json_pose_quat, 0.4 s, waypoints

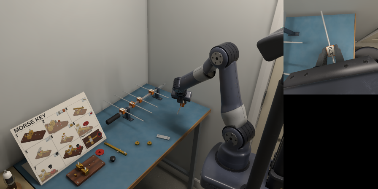R 432 -241 130, 9 -55 -83, -99 -16 -1, 23. Base. Camera -30 969 994, 45 -72 -54, -85 -52 -2
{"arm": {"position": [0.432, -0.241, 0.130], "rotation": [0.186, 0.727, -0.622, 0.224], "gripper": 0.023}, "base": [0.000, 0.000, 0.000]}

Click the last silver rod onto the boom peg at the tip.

{"arm": {"position": [0.528, -0.324, 0.161], "rotation": [0.128, 0.859, -0.420, 0.263], "gripper": 0.000}}
